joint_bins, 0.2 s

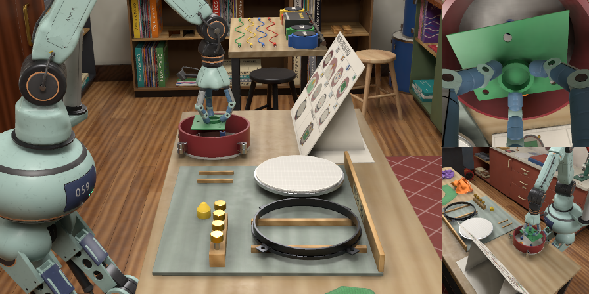R joints -34 16 113 -7 45 -28, 343 240 944, -1 -1 -100, 39 92 -1, 35, tips 0 -25 146, 23 13 146, -23 13 146. Torso joints 249. Base. Camera 995 -1306 1538, -35 86 -38, 93 37 -3

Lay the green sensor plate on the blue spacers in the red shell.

128 129 127 130 129 126 37 128 128 128 128 128 128 128 128 128 128 128 128 128
